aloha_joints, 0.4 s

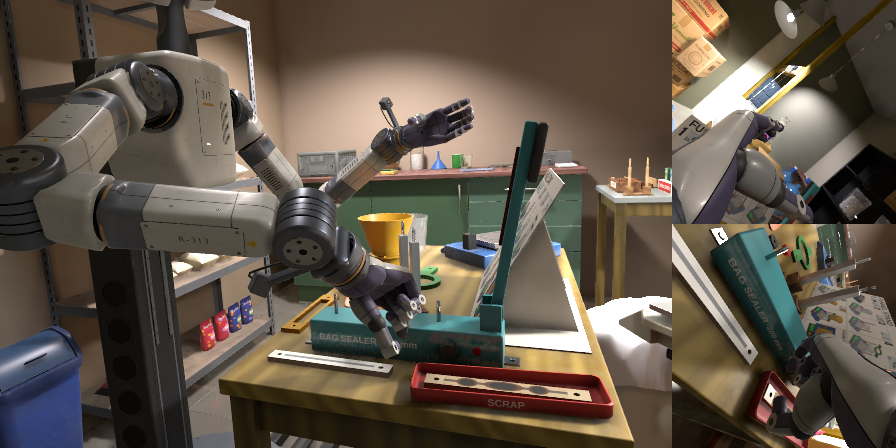R joints 15 64 -26 90 99 -48 -96, 540 -393 55, 49 -8 -87, 16 99 -1, 20, tips 17 22 106, 17 71 107, 7 44 74, -10 40 66, -21 39 60. L joints 27 19 -16 105 79 -29 44, 607 51 380, 11 -99 12, -97 -14 -22, 96, tips 15 12 123, 21 -106 124, 4 -106 125, -13 -107 122, -28 -104 102. Torso joints 692. Base. Camera 572 -985 317, -19 97 -16, 98 18 -6
[0.470, 0.333, -0.283, 1.836, 1.374, -0.503, 0.764, 1.00, 0.015, 0.012, 0.123, 0.021, -0.106, 0.124, 0.004, -0.106, 0.125, -0.013, -0.107, 0.122, -0.028, -0.104, 0.102, 0.261, 1.118, -0.447, 1.578, 1.735, -0.835, -1.671, 0.21, 0.017, 0.022, 0.106, 0.017, 0.071, 0.107, 0.007, 0.044, 0.074, -0.010, 0.040, 0.066, -0.021, 0.039, 0.060, 0.692, 0.000, 0.000, 0.000]

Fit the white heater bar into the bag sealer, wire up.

[0.470, 0.333, -0.284, 1.834, 1.375, -0.502, 0.762, 1.00, 0.015, 0.012, 0.123, 0.021, -0.106, 0.124, 0.004, -0.106, 0.125, -0.013, -0.107, 0.122, -0.028, -0.104, 0.102, -0.217, 1.445, -0.334, 1.917, 1.941, -0.403, -1.706, 0.21, 0.017, 0.022, 0.106, 0.017, 0.071, 0.107, 0.007, 0.044, 0.074, -0.010, 0.040, 0.066, -0.021, 0.039, 0.060, 0.692, 0.000, 0.000, 0.000]
